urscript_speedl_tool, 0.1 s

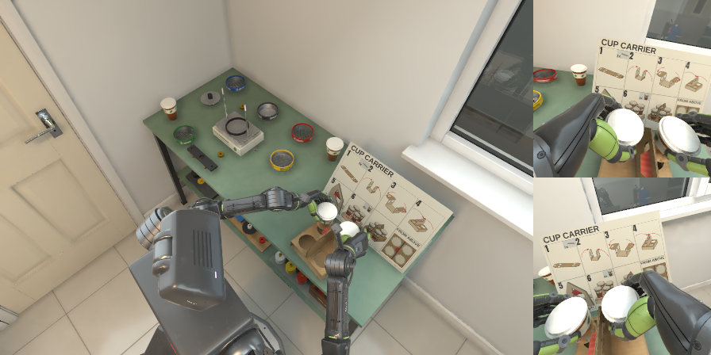R 251 1111 568, -16 70 69, 97 0 22, 60, tips 15 11 124, 20 86 125, 4 86 125, -12 82 121, -28 83 109. L 187 1115 649, 63 71 -33, -47 0 -88, 60, tips 15 -9 124, 21 -84 125, 4 -84 125, -12 -79 121, -27 -81 109. Base. Camera 1266, -2 81 59, 100 3 0

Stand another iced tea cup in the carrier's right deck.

speedl(in_tool([-0.025, -0.003, 0.016, 0.07, 0.18, 0.06]), a=5) # right
rq_move(133) # right
set_thumb([0.000, 0.000, 0.000]) # right
set_index([0.000, 0.000, 0.000]) # right
set_middle([0.000, 0.000, 0.000]) # right
set_ring([0.000, 0.000, 0.000]) # right
set_little([0.000, 0.000, 0.000]) # right
speedl(in_tool([-0.019, 0.001, 0.008, -0.02, 0.13, -0.02]), a=5) # left
rq_move(134) # left
set_thumb([0.000, 0.000, 0.000]) # left
set_index([0.000, 0.000, 0.000]) # left
set_middle([0.000, 0.000, 0.000]) # left
set_ring([0.000, 0.000, 0.000]) # left
set_little([0.000, 0.000, 0.000]) # left
set_base([0.000, 0.000, 0.00])
